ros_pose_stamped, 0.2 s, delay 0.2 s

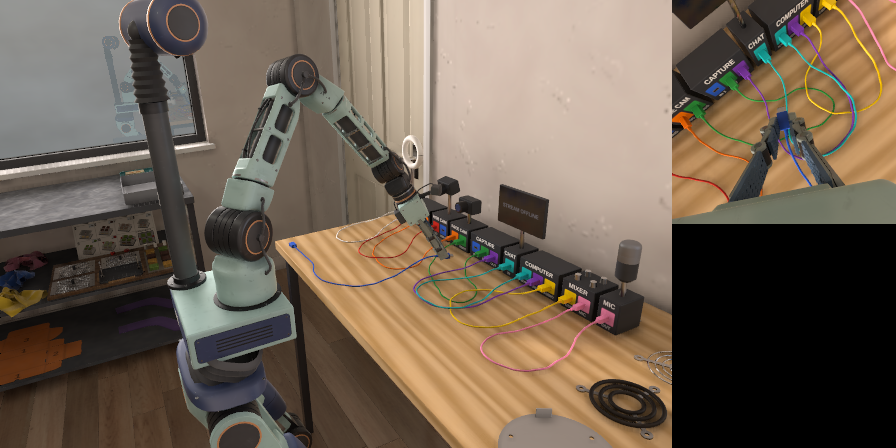R 588 58 102, 44 -23 -87, -46 -89 0, 18. Base. Camera -168 -969 685, 37 85 -36, 91 -42 -6
pose: {position: {x: 0.5880, y: 0.0575, z: 0.1017}, orientation: {x: 0.939, y: -0.227, z: 0.251, w: 0.062}}
gripper: {position: 0.0177}
base: {forward: 0.0000, left: 0.0000, turn_left: 0.000}

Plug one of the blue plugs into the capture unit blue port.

pose: {position: {x: 0.6631, y: 0.1032, z: 0.0873}, orientation: {x: 0.961, y: -0.083, z: 0.262, w: 0.019}}
gripper: {position: 0.0000}
